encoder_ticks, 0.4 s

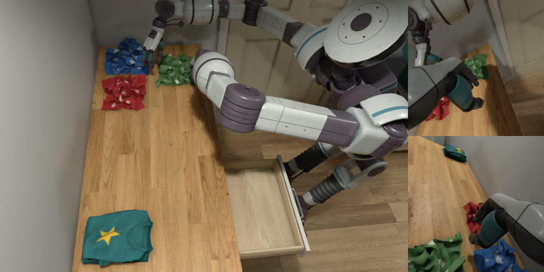R joints 74 73 -38 83 101 -68 -43, 721 -573 953, 0 0 -100, 73 68 0, 37, tips 22 30 153, 30 87 154, 6 87 155. L joints 134 -6 -111 95 90 -31 23, 533 -398 956, 0 0 -100, -15 99 -1, 38, tips 21 -29 154, 30 -87 155, 6 -88 155. Torso joints 425. Base. Camera 801 720 2019, -17 -59 -79, -98 20 5
2886,2876,1613,2992,3203,1269,1563,37,22,30,153,30,87,154,6,87,155,3574,1985,785,3128,3068,1692,2314,38,21,-29,154,30,-87,155,6,-88,155,425,0,0,2048

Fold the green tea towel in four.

2926,2835,1599,2908,3216,1203,1445,38,22,29,153,30,87,154,6,87,155,3572,1984,783,3128,3067,1694,2315,38,21,-29,154,30,-87,155,6,-88,155,426,0,0,2048
